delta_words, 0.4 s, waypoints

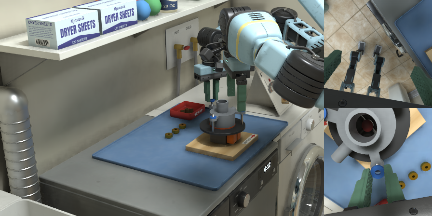R 143 631 1765, 0 100 0, -90 0 -44, 20. L 174 488 1344, 0 100 0, -10 0 100, 110. Base. Camera 794, -2 35 94, 100 5 0

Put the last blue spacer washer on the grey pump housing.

R down 8 close 20 L right 0 B500500500
